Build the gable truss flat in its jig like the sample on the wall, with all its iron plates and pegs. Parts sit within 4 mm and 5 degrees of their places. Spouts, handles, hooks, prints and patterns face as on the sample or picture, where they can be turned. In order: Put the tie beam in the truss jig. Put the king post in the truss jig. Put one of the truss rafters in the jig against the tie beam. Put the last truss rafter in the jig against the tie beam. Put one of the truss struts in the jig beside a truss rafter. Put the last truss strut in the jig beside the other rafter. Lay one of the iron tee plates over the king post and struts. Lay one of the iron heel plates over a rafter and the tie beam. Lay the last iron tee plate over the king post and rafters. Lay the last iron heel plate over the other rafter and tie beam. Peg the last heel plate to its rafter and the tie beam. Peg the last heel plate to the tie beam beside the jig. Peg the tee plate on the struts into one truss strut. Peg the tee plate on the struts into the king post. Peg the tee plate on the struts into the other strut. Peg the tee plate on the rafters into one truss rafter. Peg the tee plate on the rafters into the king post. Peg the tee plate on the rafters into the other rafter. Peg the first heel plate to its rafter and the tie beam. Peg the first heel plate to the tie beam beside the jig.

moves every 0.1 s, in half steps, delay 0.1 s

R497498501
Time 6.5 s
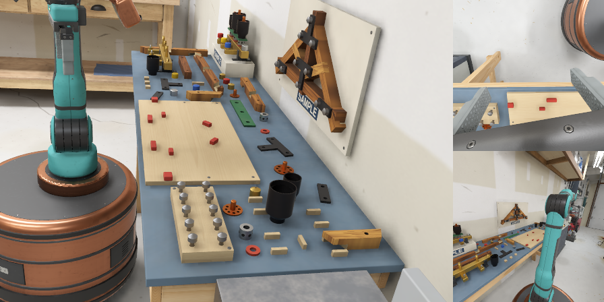C526 R419573495500600500460500592110

R501500509500502500500
R505502521500504500460
R516506546500510500460
R525510574500518500460
R534516598500524500460
R539520613498526499476
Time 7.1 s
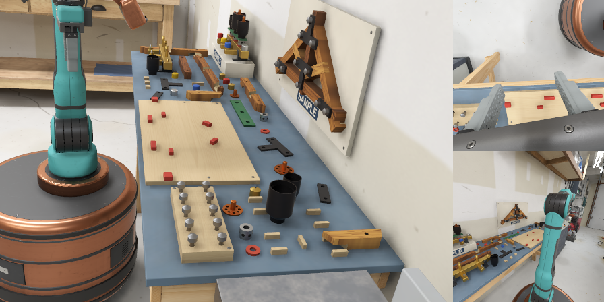C526 R421574501500600500466500594062

R543522621501528498500
R544524623501530498500
R544522623501530498500
R542522623501530498500
R542522623501530498500
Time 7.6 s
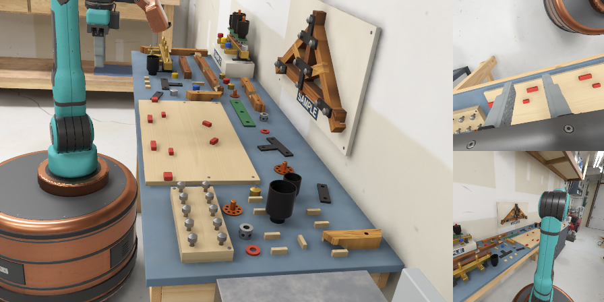C526 R432580531500600500490500600038

R542522623501530498500
R544522623501528498500
R544522623501528498500
R545522621501528498500
R545522621501530498500
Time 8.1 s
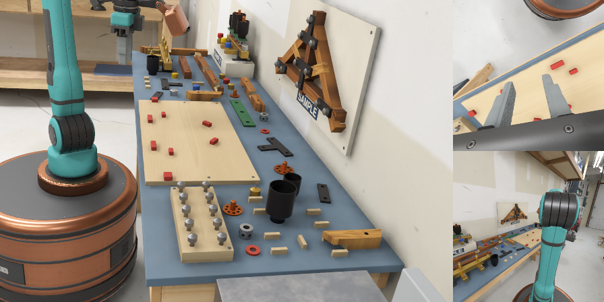C526 R441585556500600500511500599038

R545522621501530498500
R544522623501530498500
R544522623503530499500
R544522623503530499500
R545522621503528499500
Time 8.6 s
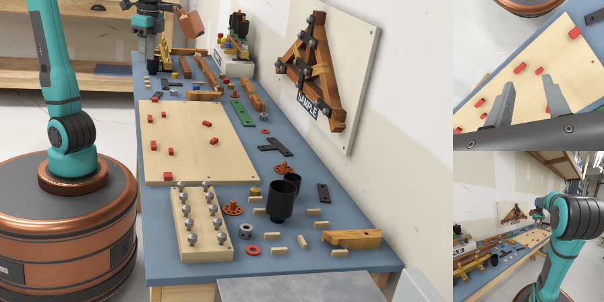C526 R452592586499600499536501593038

R545522621501528498500
R545524621501530498500
R547524622503530499500
R547522622503530499500
R547522622503530499500
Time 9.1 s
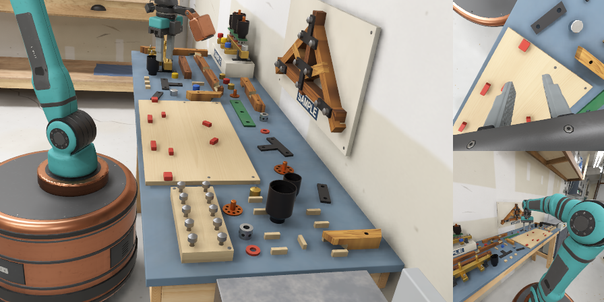C526 R463597614500600499557501582038

R547524622503530499500
R547524622503528499500
R547522622503528499500
R547522622503530499500
R548522625503530499500
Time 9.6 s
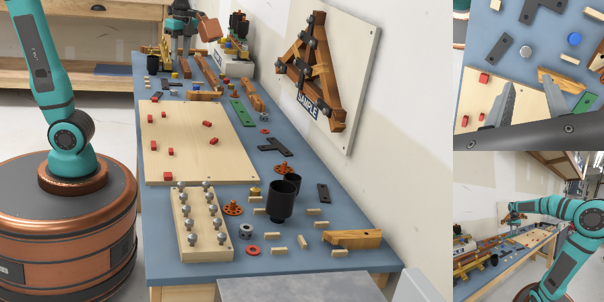C526 R473603641500600499574501567038

R548522625503530499500
R548522625503530499500
R547522622502530501500
R547524622502528501500
R546524624502528501500
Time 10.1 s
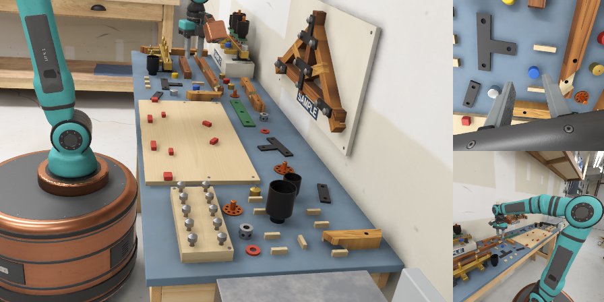C526 R483609669500600499588500548038

R547528622503528499500
R547534620503530499500
R542546610502526501500
R537560595502522501500
R526560566502516501500
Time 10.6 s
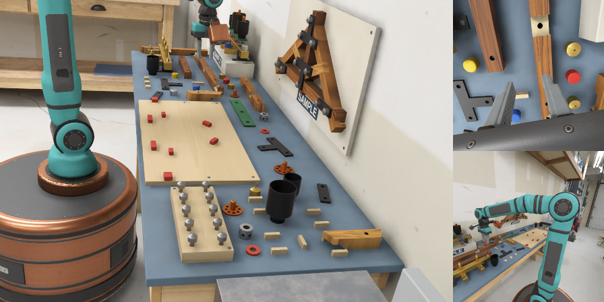C526 R492616693500600500596500529038

R515550537
R506530515
R501514503501500498500
hold
hold
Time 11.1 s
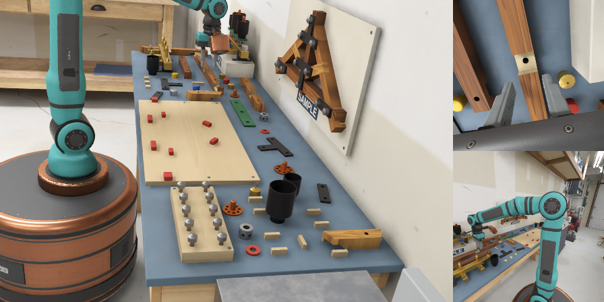C526 R495626703500600500598500522038

hold
hold
hold
R498496499
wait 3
R501510498
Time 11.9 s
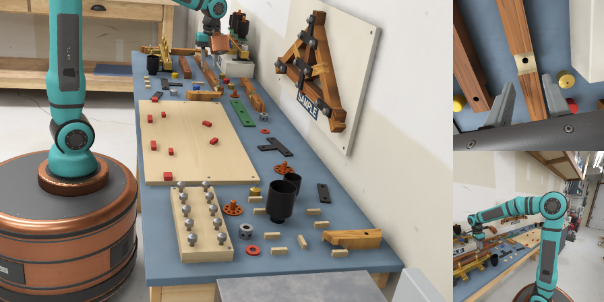C526 R495626702500600500598500522038

R501520496
R501530498
R499530497
R498520499
hold
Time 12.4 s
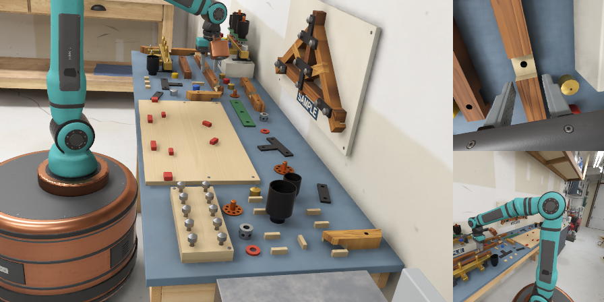C526 R496631702500600500598500522038

hold
R498498499500500500462
hold
hold
hold
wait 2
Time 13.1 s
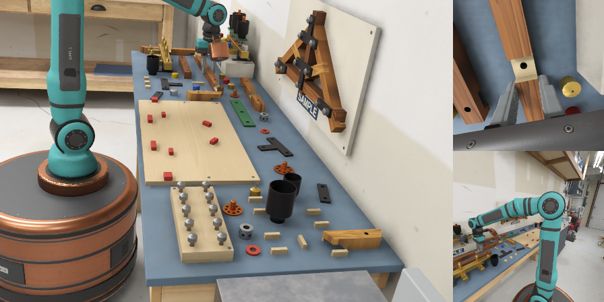C526 R496632702500600500598500522028

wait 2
R500484500
R499468497
R496444488
R493428472
R487424440
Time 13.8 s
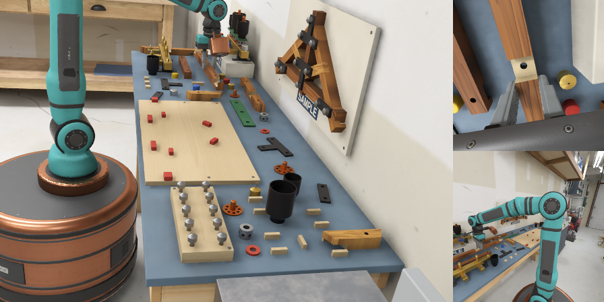C526 R496626701500600500598500522028

R482436411500502500500
R478454387
R476470375
R475482371
R473490370
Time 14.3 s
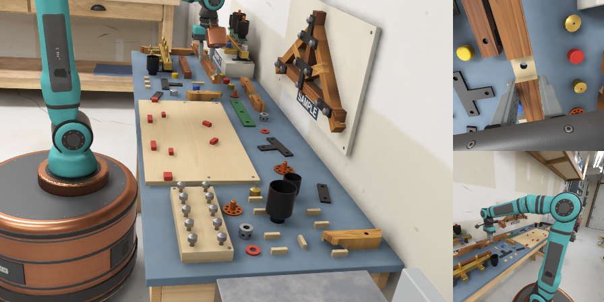C526 R491614676500600501598500522028

R473494370
R471496369
R474496368498502499500
R474496368
R474496368
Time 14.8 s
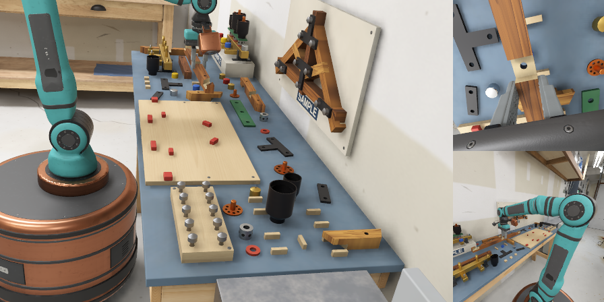C526 R486614647500600501598500521028

R474496368
R473496370497502501500
R473496370
R472496367
R472496367
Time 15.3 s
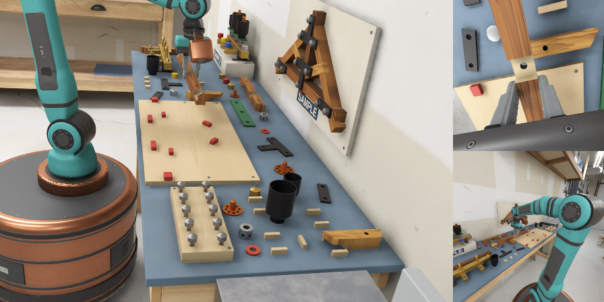C526 R480613618500600501598500520028

R474496368
R474496368
R474496368498502499500
R474496368
R473496370
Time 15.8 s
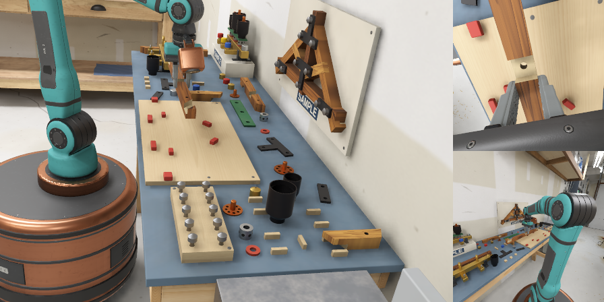C526 R475612588500600501598499519028

R473496370
R474498368
R474500368
R474510368499502502500
R474522374
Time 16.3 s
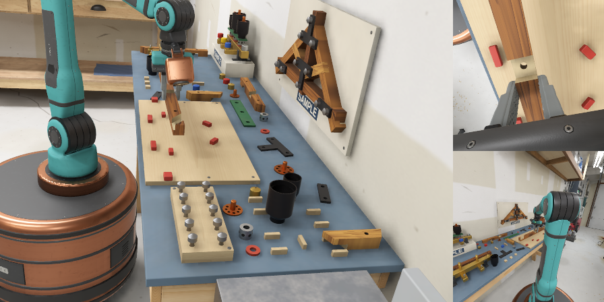C526 R469612559500600501598500519028

R478540393
R482554418
R487554451
R493544477
R498524495
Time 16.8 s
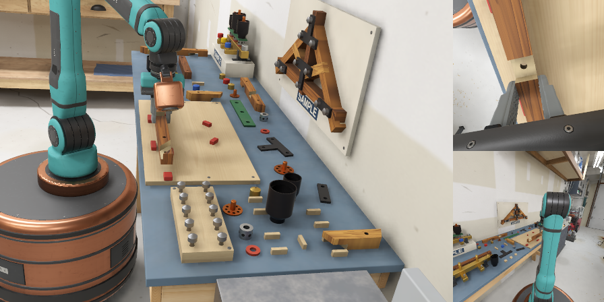C526 R466623542500600500598500519028

hold
hold
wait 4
R497496503
hold
hold
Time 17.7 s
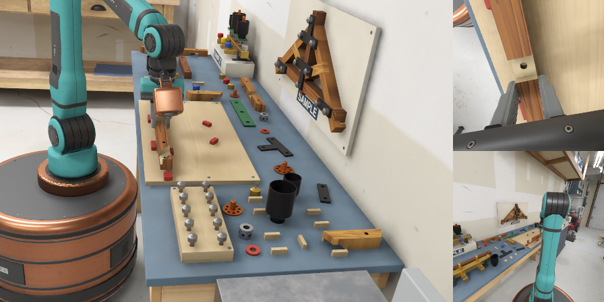C526 R466625542500600500598500519028

R497498501
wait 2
R499500502
R499504502499500497500
R499510502
R497512501
R497516501
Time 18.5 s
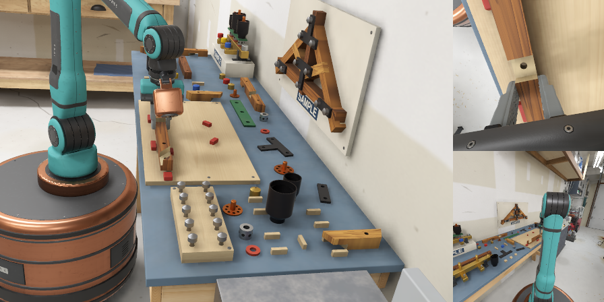C526 R466626542501600499598499519028

R498516499
R498512499
R497504501500500500510
R497502501498500499509
hold
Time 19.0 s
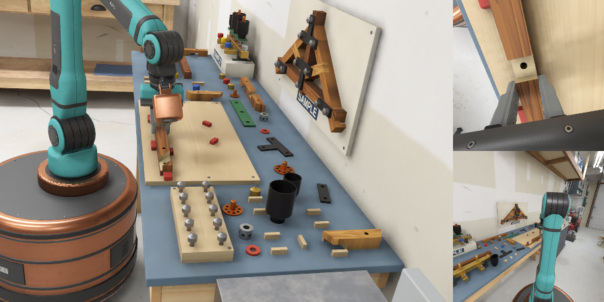C526 R466629542500600500598500519029

hold
R497496501500500500500
hold
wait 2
R497486501
R499470504
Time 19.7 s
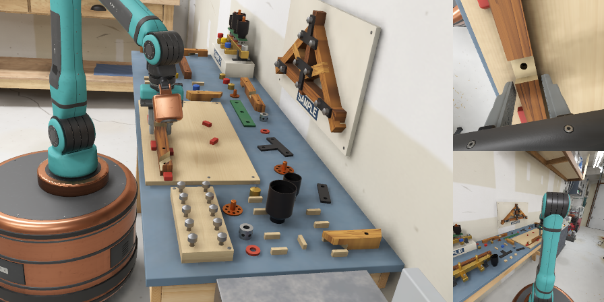C526 R466629542500600499598500519037

R499448510
R500434525
R500434555
R501446589
R503464613
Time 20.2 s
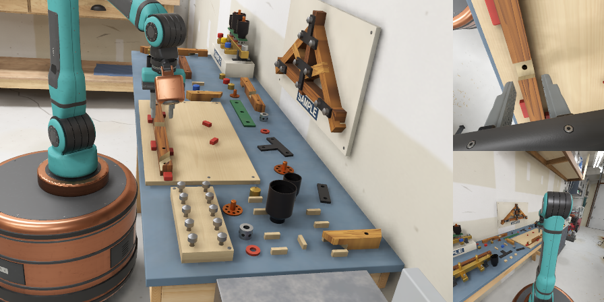C526 R467618549500600499598500519037

R503478626
R504490628
R505496631
R505500631
R505500631
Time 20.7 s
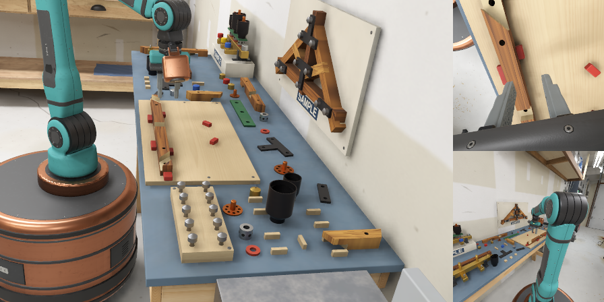C526 R468614580500600499598500519037

R503500630
R503500630
R505500631
R505500631
R505500631
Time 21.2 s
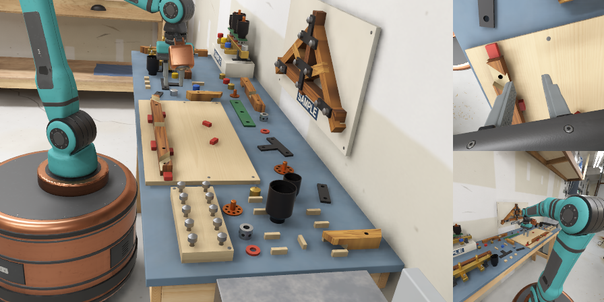C526 R469615609500600498598500519037

R505500631
R505500631
R505500631
R505500631
R505500631504500501500
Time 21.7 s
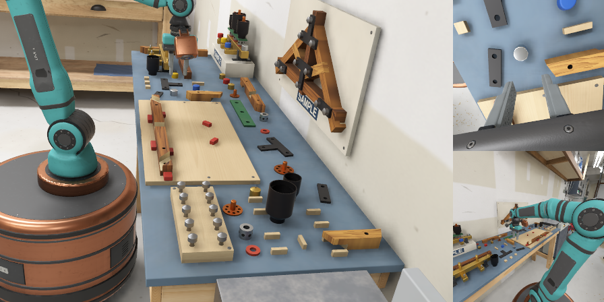C526 R470615638500600498598500519037

R505500631
R505500631
R505500631
R505500631
R505502631
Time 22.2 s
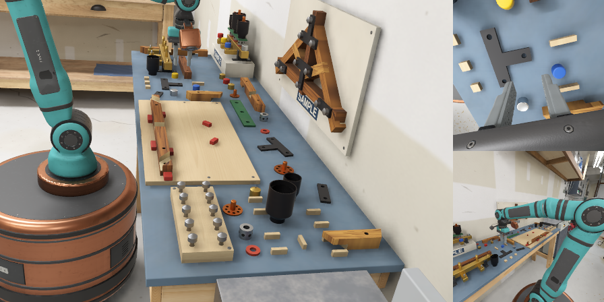C526 R472615668500600499598500518037

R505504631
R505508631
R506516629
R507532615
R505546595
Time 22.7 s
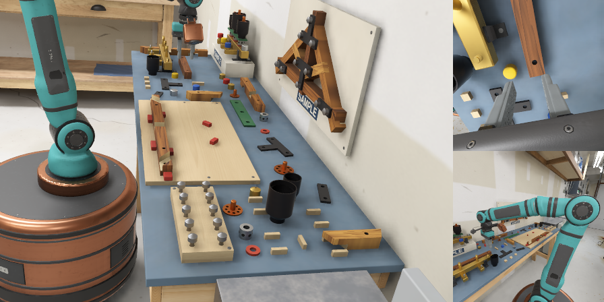C526 R473617694500600499598500518037

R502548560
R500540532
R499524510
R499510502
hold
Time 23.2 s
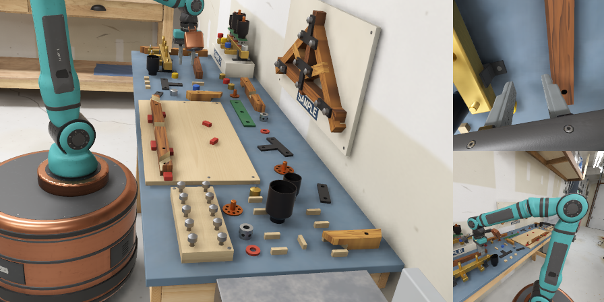C526 R473626705500600499598500519037

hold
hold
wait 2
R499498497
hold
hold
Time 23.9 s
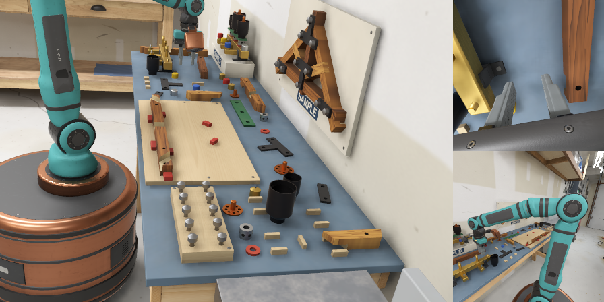C526 R473626704500600500598500519037

hold
R504486501501502498500
R511474504
R538466513500506500500
R562470522500508500500
R579488528500510500500
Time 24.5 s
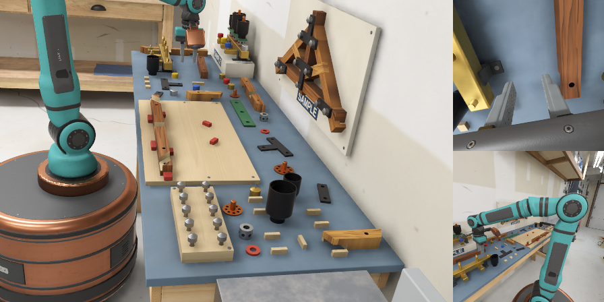C526 R476622705500600500599500517037

R576508526500508500500
R553534518500506500500
R528552510
R508552503
R500542500
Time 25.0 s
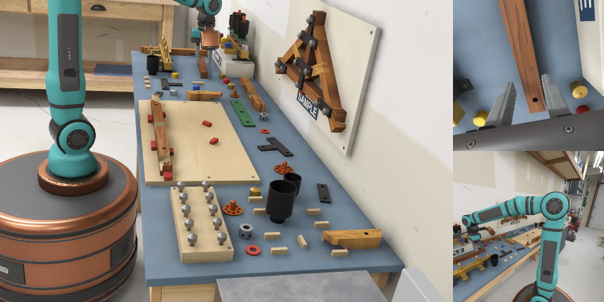C526 R490627711500600500599500511037

R498522499
hold
hold
hold
R498498499500500500464
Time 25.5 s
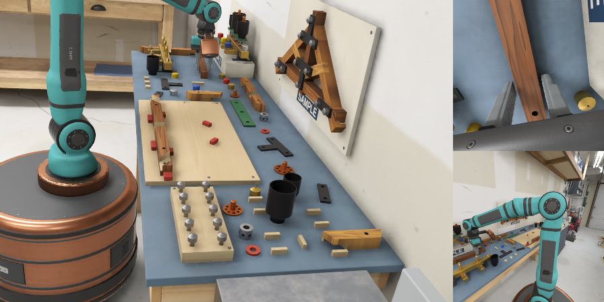C526 R490632711500600500599500511037

hold
hold
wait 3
R501486498
R499472496500502500500
R498450482500506500500
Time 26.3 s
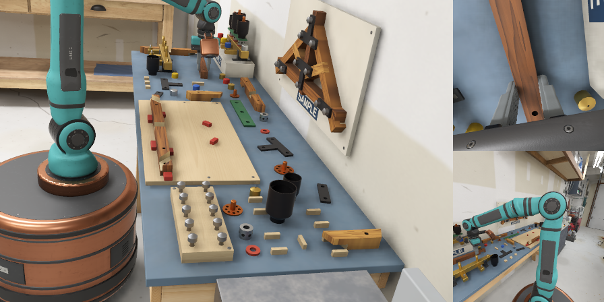C526 R490631711500600500599500511028

R493436464503510499500
R492434432503518499500
R489446403500526500500
R486464383500532500500
R486476375500532500500
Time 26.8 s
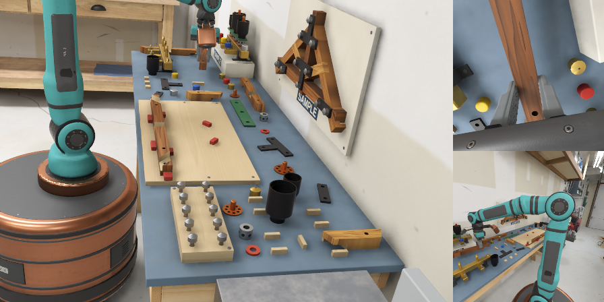C526 R489619697500600501600500498028

R485484372500534500500
R486488370497534501500
R486492370497534501500
R486492370498534499500
R484492370498534499500
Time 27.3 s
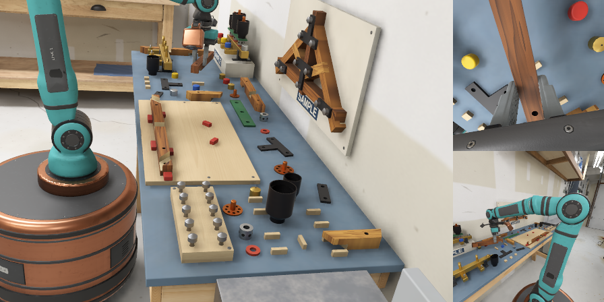C526 R487616672500600501597500475028

R484492370498536499500
R486490370497536501500
R486490370497534501500
R486492370497534501500
R486492370498534499500
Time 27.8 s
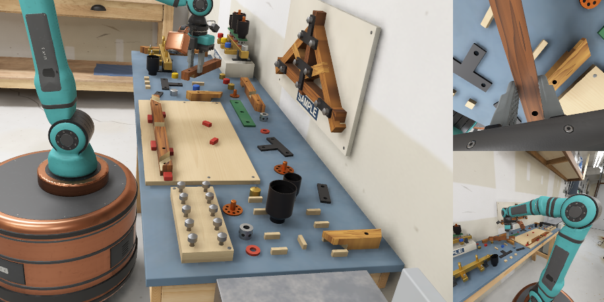C526 R483614640500600501585501448028

R484492370498536499500
R484492370498534499500
R484492370497534501500
R486492370497534501500
R486492370497536501500
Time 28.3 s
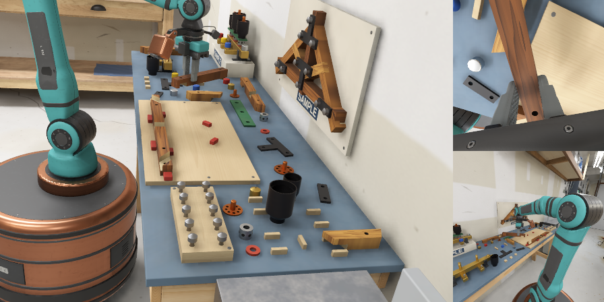C526 R480612611500600501568501427028

R486492370497534501500
R486492370498534499500
R486490370498534499500
R486492370500536500500
R484494370499536502500
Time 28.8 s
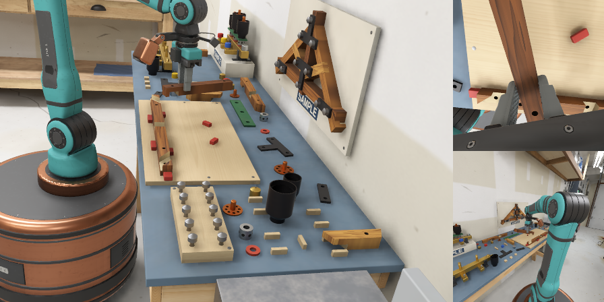C526 R478611585500600501548500412028

R486504370499534502500
R486514375497532501500
R488532394497528501500
R490544418498522499500
R494546451498514499500
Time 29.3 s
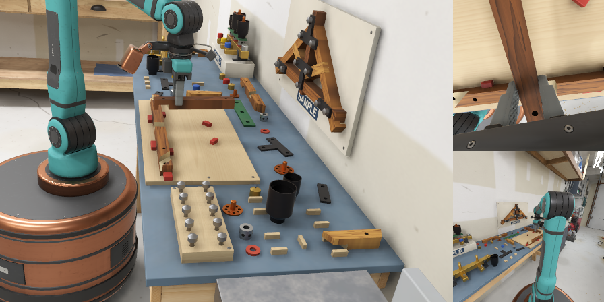C526 R475613557500600501524501403028

R495540477
R498522495
hold
R498500499
hold
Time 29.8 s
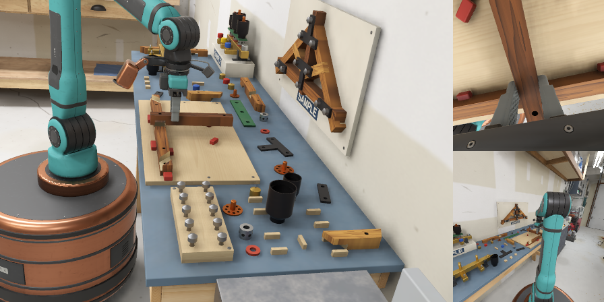C526 R475621551500600500518500402028

hold
R497500501
R499502504501498498500
R499508504
R497510501
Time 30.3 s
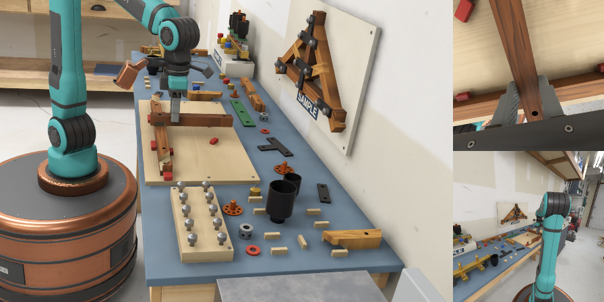C526 R475622551500600500519500402028

R497514501
R497514501
R497516501
R497514501
hold
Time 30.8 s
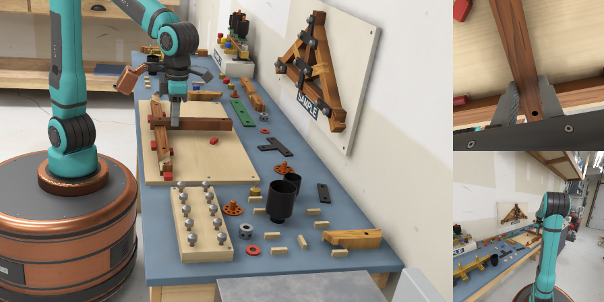C526 R475625551500600501519501402028

R497502501
hold
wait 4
R497496503
hold
hold
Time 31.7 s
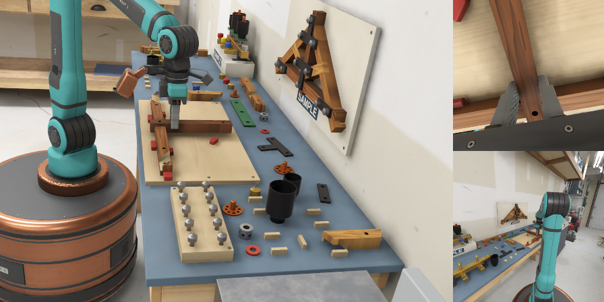C526 R475626551500600500519500402028

hold
R497504501
R497510501
R497514501
R497510501
hold
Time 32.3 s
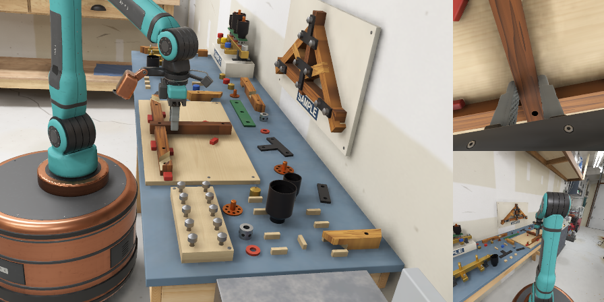C526 R475628551500600500519500402028

R497502501500500500510
R499502502500500500509
hold
hold
hold
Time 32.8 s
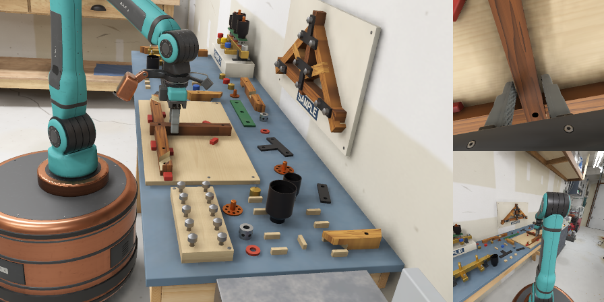C526 R475629551500600500519500402037

hold
R498484499
R497470501
R500450506500498500500
R506436519497494501500
R521436543495484502500
R535446569492474506503
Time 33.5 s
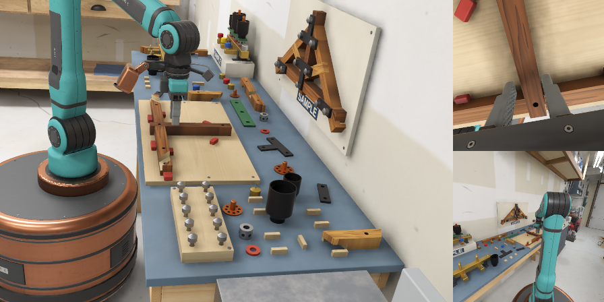C526 R476621553499600500521500402037

R545464590489464507500
R549478602489460509500
R552490605489460509500
R554496608489460509500
R554500606489460509500
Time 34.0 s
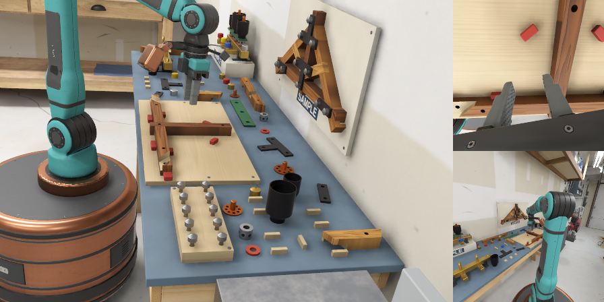C526 R485614571495599491545494411040

R554500608487460508500
R554500606489460507500
R554500608489460507500
R556500606489460507500
R556500606489460509500
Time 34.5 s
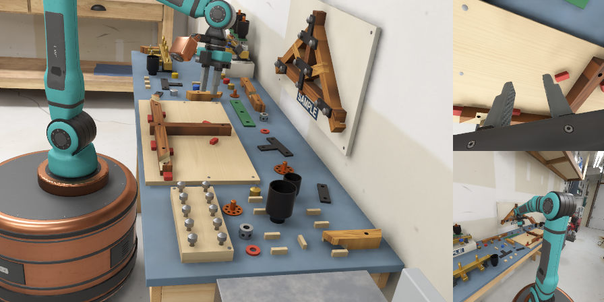C526 R498615595493597479571490430040

R556500606489460509500
R556500606489458509500
R556500606489458509500
R556502606489460509500
R558500607489460507500
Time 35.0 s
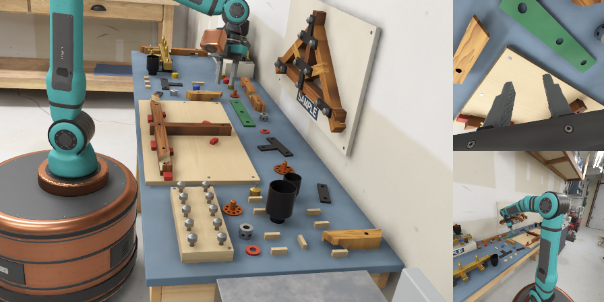C526 R512615622495594466591491461040

R558500607489460507500
R559500605489460509500
R557502604489460509500
R558508601489460509500
R556516594489462507500
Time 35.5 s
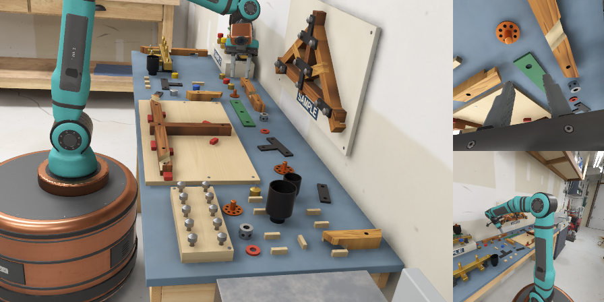C526 R524616643500590456599495488040

R549528572489466507500
R541536548492474504500
R525538519497484503500
R515532501500492500500
R505520493500496500500
